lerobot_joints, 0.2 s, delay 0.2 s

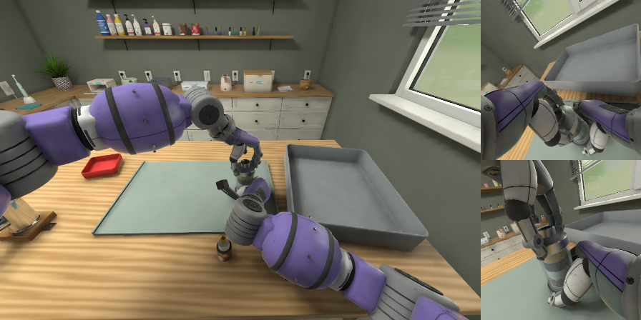R joints 68 18 -64 105 -15 -89 129, 589 -5 29, 64 40 -65, 60 -80 10, 57, tips 16 11 124, 24 77 126, 7 87 125, -10 43 56. L joints 119 28 -91 86 86 -53 10, 588 -9 119, 1 -1 -100, -64 77 -1, 50, tips 16 -13 124, 24 -78 126, 7 -78 125, -10 -42 56. Torso joints 418. Base. Head 1 35. Camera 178 1 435, 81 1 -58, 1 -100 0
{"right_j1.pos": 68.1, "right_j2.pos": 18.0, "right_j3.pos": -63.7, "right_j4.pos": 105.2, "right_j5.pos": -15.2, "right_j6.pos": -88.6, "right_j7.pos": 129.4, "right_grip.pos": 59, "right_thumb_x.pos": 16.0, "right_thumb_y.pos": 10.5, "right_thumb_z.pos": 124.2, "right_index_x.pos": 23.6, "right_index_y.pos": 77.1, "right_index_z.pos": 125.6, "right_middle_x.pos": 7.1, "right_middle_y.pos": 87.0, "right_middle_z.pos": 125.4, "right_ring_x.pos": -10.2, "right_ring_y.pos": 43.0, "right_ring_z.pos": 55.7, "left_j1.pos": 119.4, "left_j2.pos": 27.8, "left_j3.pos": -91.1, "left_j4.pos": 86.3, "left_j5.pos": 85.6, "left_j6.pos": -53.2, "left_j7.pos": 10.5, "left_grip.pos": 52, "left_thumb_x.pos": 16.3, "left_thumb_y.pos": -13.3, "left_thumb_z.pos": 124.1, "left_index_x.pos": 24.4, "left_index_y.pos": -77.9, "left_index_z.pos": 125.5, "left_middle_x.pos": 6.7, "left_middle_y.pos": -77.8, "left_middle_z.pos": 125.1, "left_ring_x.pos": -9.9, "left_ring_y.pos": -42.3, "left_ring_z.pos": 56.1, "t1.pos": 417.8, "forward.pos": 0.0, "left.pos": 0.0, "turn_left.pos": 0.0, "pan.pos": 0.7, "tilt.pos": 35.5}

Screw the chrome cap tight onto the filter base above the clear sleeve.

{"right_j1.pos": 68.1, "right_j2.pos": 17.9, "right_j3.pos": -64.0, "right_j4.pos": 104.7, "right_j5.pos": -15.3, "right_j6.pos": -88.4, "right_j7.pos": 129.4, "right_grip.pos": 43, "right_thumb_x.pos": 14.1, "right_thumb_y.pos": 38.4, "right_thumb_z.pos": 119.2, "right_index_x.pos": 21.8, "right_index_y.pos": 63.8, "right_index_z.pos": 123.5, "right_middle_x.pos": 7.3, "right_middle_y.pos": 72.0, "right_middle_z.pos": 123.3, "right_ring_x.pos": -10.1, "right_ring_y.pos": 42.1, "right_ring_z.pos": 56.3, "left_j1.pos": 114.7, "left_j2.pos": 25.1, "left_j3.pos": -84.5, "left_j4.pos": 75.5, "left_j5.pos": 101.0, "left_j6.pos": -59.3, "left_j7.pos": -23.6, "left_grip.pos": 36, "left_thumb_x.pos": 18.8, "left_thumb_y.pos": -47.2, "left_thumb_z.pos": 115.4, "left_index_x.pos": 22.5, "left_index_y.pos": -60.4, "left_index_z.pos": 122.4, "left_middle_x.pos": 6.2, "left_middle_y.pos": -60.4, "left_middle_z.pos": 120.2, "left_ring_x.pos": -9.9, "left_ring_y.pos": -41.5, "left_ring_z.pos": 56.6, "t1.pos": 417.5, "forward.pos": 0.0, "left.pos": 0.0, "turn_left.pos": 0.0, "pan.pos": 0.7, "tilt.pos": 35.4}
